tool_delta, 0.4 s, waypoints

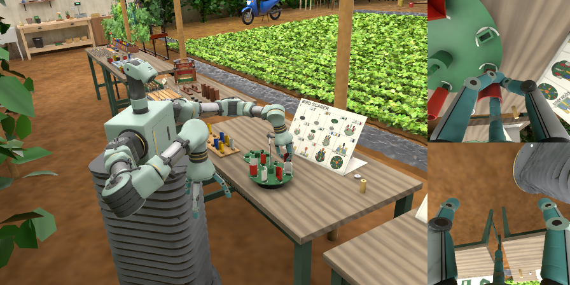R -91 664 999, 1 100 0, 28 0 96, 142, tips 0 -82 147, 71 41 147, -71 41 147. L 291 843 1563, 24 97 -7, 34 -2 94, 3, tips 0 6 145, 10 8 143, 6 -7 142. Base. Camera 942, -4 42 91, 100 9 0

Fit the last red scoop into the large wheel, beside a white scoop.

R500500500500500500500 L502500508500500500510t500485491i477500488m506520490 B500500500
